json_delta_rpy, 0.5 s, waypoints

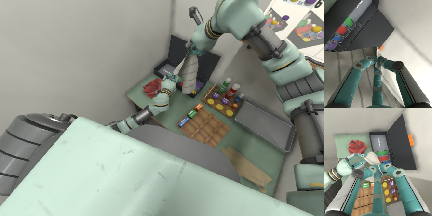R 583 81 1217, 46 38 -80, 56 -82 -6, 0, tips 0 -5 147, 9 6 149, -6 2 149. L 598 157 1017, 99 6 -11, -1 94 35, 0, tips 0 6 148, 7 -6 149, -6 -6 148. Base. Head 22 60. Camera 88 26 1525, 46 19 -87, 38 -93 0

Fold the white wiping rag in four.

{"right": {"position": {"x": -33.4, "y": -36.9, "z": -21.4}, "rotation": {"roll": 1.9, "pitch": -3.6, "yaw": 3.9}, "grip": 0.33, "thumb": {"thumb_x": 0.0, "thumb_y": 29.8, "thumb_z": -21.6}, "index": {"index_x": -37.3, "index_y": -22.2, "index_z": -33.8}, "middle": {"middle_x": 38.1, "middle_y": -20.7, "middle_z": -35.9}}, "left": {"position": {"x": -10.7, "y": 20.0, "z": 15.4}, "rotation": {"roll": 15.9, "pitch": 8.3, "yaw": -10.2}, "grip": 0.31, "thumb": {"thumb_x": 0.0, "thumb_y": -31.5, "thumb_z": -22.6}, "index": {"index_x": -37.2, "index_y": 23.6, "index_z": -34.8}, "middle": {"middle_x": 33.3, "middle_y": 21.6, "middle_z": -32.3}}}
